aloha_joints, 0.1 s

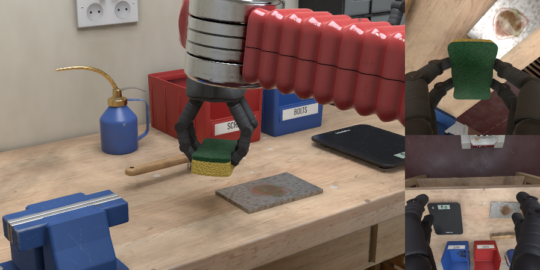R joints 120 32 -93 97 114 -98 -24, 473 -121 282, 0 0 -100, 0 100 0, 126, tips 18 -74 147, 18 74 147, -18 74 147, -18 -74 147. L joints 97 19 -96 57 -84 88 -101, 658 156 98, 0 0 -100, -75 -66 0, 52, tips 18 33 147, 18 -34 147, -18 -34 147, -18 34 147. Torso joints 432. Camera -183 748 459, 79 -53 -31, -56 -83 -1
[1.701, 0.335, -1.672, 0.991, -1.474, 1.543, -1.765, 0.41, 0.018, 0.033, 0.147, 0.018, -0.034, 0.147, -0.018, -0.034, 0.147, -0.018, 0.034, 0.147, 2.099, 0.559, -1.626, 1.700, 1.992, -1.711, -0.411, 1.00, 0.018, -0.074, 0.147, 0.018, 0.074, 0.147, -0.018, 0.074, 0.147, -0.018, -0.074, 0.147, 0.432]

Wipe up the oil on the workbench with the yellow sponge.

[1.700, 0.298, -1.673, 0.979, -1.470, 1.542, -1.575, 0.29, 0.018, 0.031, 0.146, 0.018, -0.030, 0.147, -0.018, -0.030, 0.146, -0.018, 0.030, 0.146, 2.099, 0.560, -1.626, 1.700, 1.992, -1.711, -0.411, 1.00, 0.018, -0.074, 0.147, 0.018, 0.074, 0.147, -0.018, 0.074, 0.147, -0.018, -0.074, 0.147, 0.432]
